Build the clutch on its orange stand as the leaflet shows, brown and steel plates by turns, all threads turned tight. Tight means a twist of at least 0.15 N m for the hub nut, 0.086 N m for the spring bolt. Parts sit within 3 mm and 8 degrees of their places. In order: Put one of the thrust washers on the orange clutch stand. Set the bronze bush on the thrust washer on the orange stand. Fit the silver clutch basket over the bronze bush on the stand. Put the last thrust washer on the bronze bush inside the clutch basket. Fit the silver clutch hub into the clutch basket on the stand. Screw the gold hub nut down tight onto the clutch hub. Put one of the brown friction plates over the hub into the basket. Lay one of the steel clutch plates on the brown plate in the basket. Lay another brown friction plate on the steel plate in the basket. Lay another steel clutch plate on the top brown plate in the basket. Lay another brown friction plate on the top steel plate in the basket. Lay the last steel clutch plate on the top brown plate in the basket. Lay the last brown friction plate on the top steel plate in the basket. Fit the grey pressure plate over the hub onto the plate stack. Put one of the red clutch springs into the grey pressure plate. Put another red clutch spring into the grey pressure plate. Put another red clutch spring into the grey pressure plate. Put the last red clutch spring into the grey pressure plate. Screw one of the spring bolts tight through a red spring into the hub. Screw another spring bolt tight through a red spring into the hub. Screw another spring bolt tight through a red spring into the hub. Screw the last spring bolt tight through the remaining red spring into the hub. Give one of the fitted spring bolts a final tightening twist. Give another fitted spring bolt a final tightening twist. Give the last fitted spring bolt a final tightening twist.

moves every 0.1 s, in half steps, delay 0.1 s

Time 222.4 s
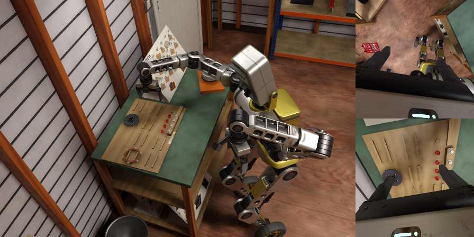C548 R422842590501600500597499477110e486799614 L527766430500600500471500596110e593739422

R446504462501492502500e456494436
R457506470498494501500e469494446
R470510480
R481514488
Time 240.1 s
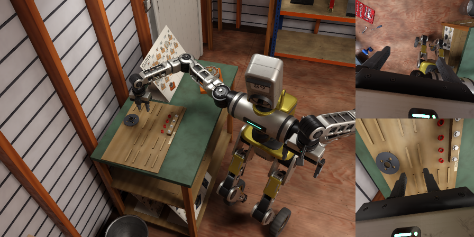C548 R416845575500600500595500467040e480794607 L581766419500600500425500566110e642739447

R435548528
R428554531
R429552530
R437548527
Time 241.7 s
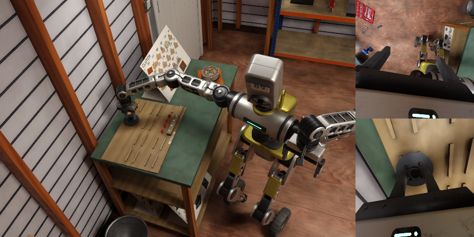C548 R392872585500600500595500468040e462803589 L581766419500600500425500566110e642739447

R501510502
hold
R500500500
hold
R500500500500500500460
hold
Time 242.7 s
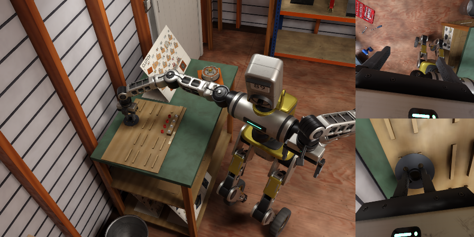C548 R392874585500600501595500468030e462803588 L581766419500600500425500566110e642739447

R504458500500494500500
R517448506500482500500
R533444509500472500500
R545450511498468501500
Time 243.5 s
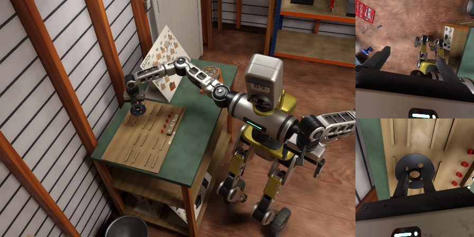C548 R408855589500600501600500507030e478794606 L581766419500600500425500566110e642739447

R563474517499466498500
R562472515499466498500
R562472515499466498500
R563472517500466500500
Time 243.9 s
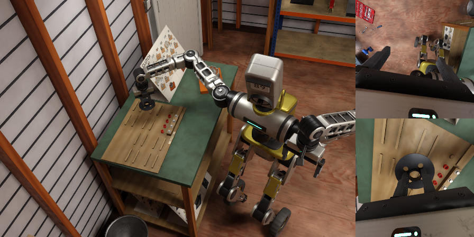C548 R422849593500600500595500533030e491790613 L581766419500600500425500566110e642739447

R561474518500466500500
R560474516499466498500
R560474516499468498500
R555476515499472498500
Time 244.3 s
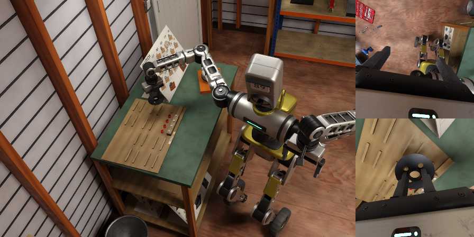C548 R436843597500600501583500556030e505787618 L581766419500600500425500566110e642739447

R546478512500476500500
R536484509500486500500
R525490507
R513494502
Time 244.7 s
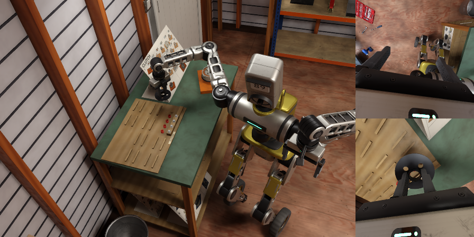C548 R444840599500600500576500565030e513786619 L581766419500600500425500566110e642739447

hold
hold
hold
B500500497
B500500488
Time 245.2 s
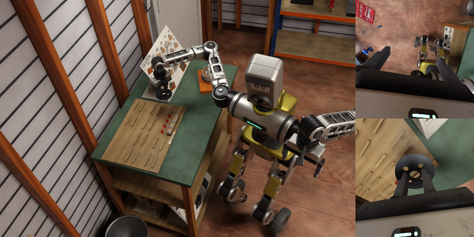C548 R445839599500600500576500565030e514786620 L581766419500600500425500566110e641739447

B500500475
R501500502 L498500501 B500500461
R502500503 B500500450
B500500441
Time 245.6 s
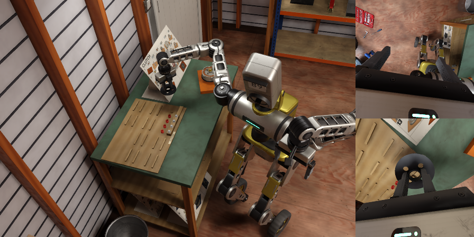C548 R454839614500600501583500556030e525786625 L570766419500600500432500574110e633739440

B500500434
B500500429
R501500502 L497500499 B500500427
B500500427
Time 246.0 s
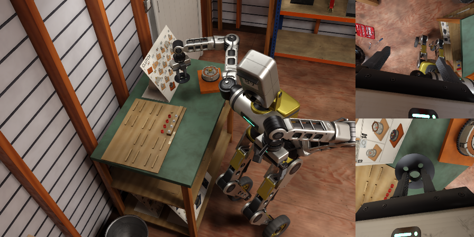C548 R477840637500600500593500537030e549786633 L548766422500600500450500586110e614739429

L500500500 B500500430
B500500435
R499498498 B500500443
B500500452
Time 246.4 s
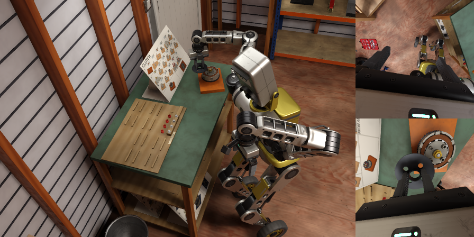C548 R503839654500600500598500517030e573786636 L529766429500600500468500595110e595739423

B500500464
R499500498 L502500499 B500500476
R497500499 B500500489
R497500499 L502500499
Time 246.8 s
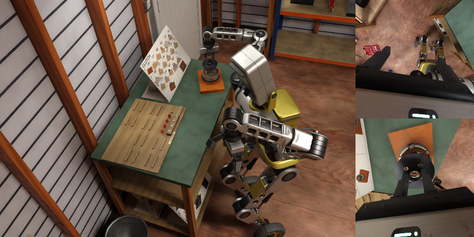C548 R514839659500600500600500509030e582786636 L522766433500600500476500597110e587739421

hold
hold
hold
R500518500
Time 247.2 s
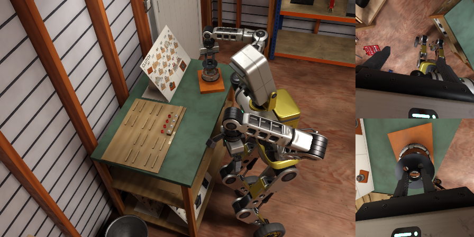C548 R513840659500600500600500510030e581786636 L522766433500600500476500597110e588739421

R503534501
R501536502
R500526500
R499514498
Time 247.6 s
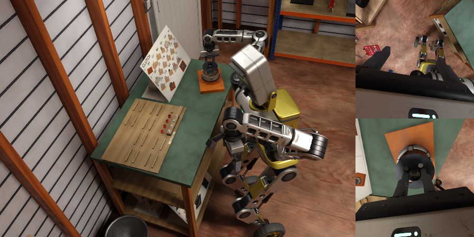C548 R514846659500600500600500510030e582787636 L522766433500600500476500597110e588739421

hold
hold
hold
R500508500
R502518499
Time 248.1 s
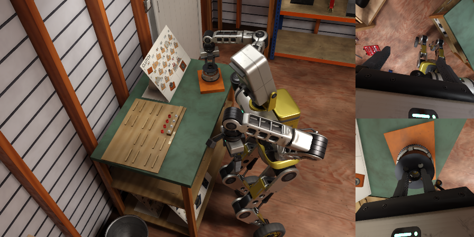C548 R513847659500600500600500510030e581788636 L522766433500600500476500597110e588739421

R502518499500498500500
R501512502
R501506502
R500502500
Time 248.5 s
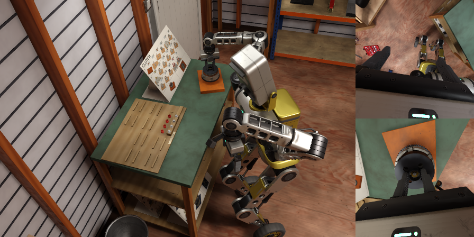C548 R514851659500600500599500510030e582788636 L522766433500600500476500597110e588739421

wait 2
R500500500
R500502500
R499504498
R499508498
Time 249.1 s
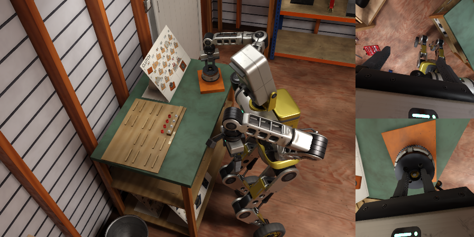C548 R514851659500600500599500510030e581788636 L522766433500600500476500597110e588739421

R500510500
R500510500
R500500500
hold
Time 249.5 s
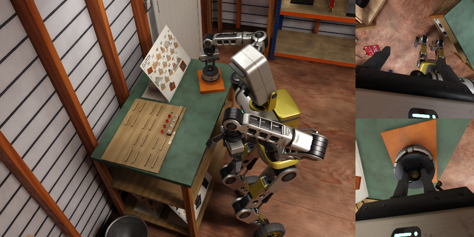C548 R514852659500600500599500510030e581788636 L522766433500600500476500597110e588739421

hold
R500500500
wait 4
R500502500
hold
R501502502
hold
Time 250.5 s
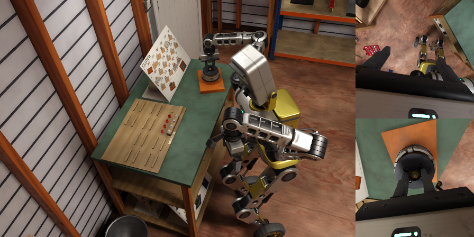C548 R513852659500600500599500510030e581788636 L522766433500600500476500597110e588739421

hold
R497504499
R499508498
R500512500
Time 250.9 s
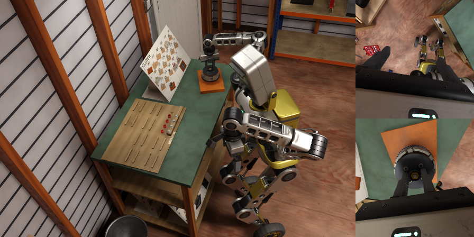C548 R513853659500600500599500510030e581788636 L522766433500600500476500597110e588739421

R500512500500498500500
R500508500
R500504500
hold
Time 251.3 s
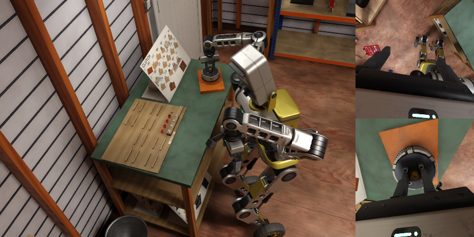C548 R513855659500600500599500511030e581789637 L522766433500600500476500597110e588739421

hold
R500500500500500500510
R500500500500500500506
hold
hold
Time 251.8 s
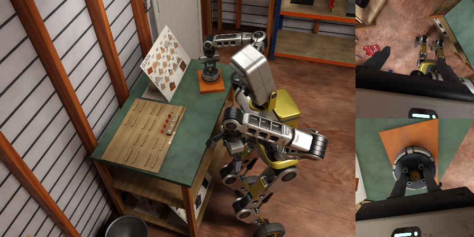C548 R513855659500600500599500511036e581789637 L522766433500600500476500597110e588739421

R500498500
R500476500
R499450498
R481442479
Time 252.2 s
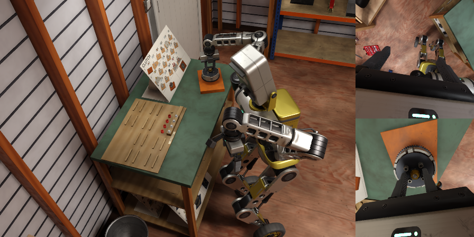C548 R513850659500600500599500511036e581787636 L522766433500600500476500597110e588739421

R459452457500502500500
R442476439
R433500428e449508523
R429512426
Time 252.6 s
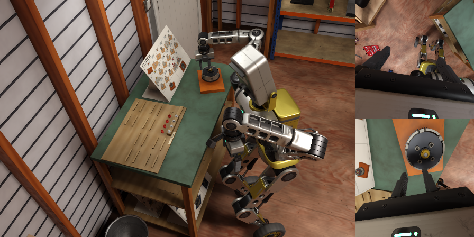C548 R502844646500600501599500510036e573786639 L522766433500600500476500597110e588739421

R429514426
R431516425500502500500
R431516425
R429516426
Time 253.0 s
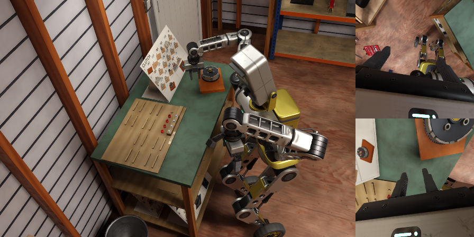C548 R487847629500600501600499509036e557789644 L522766433500600500476500597110e588739421

R429516426
R429514426500502500500
R429514426
R431514425
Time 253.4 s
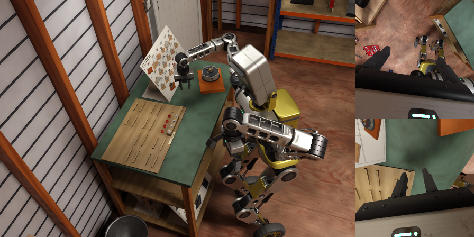C548 R471850612501600501600499509036e535795644 L522766433500600500476500597110e588739421

R431516425
R430516427
R434518430
R443528438e429522465
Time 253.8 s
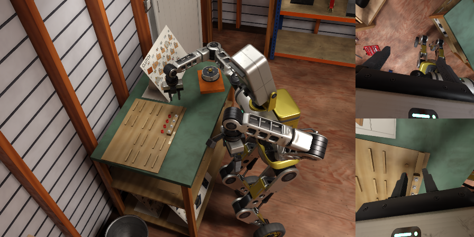C548 R456854596501600500600499508036e514804637 L522766433500600500476500597110e588739421

R456540452500502500500e448516470
R469544470e466518478
R483548482
R493540492
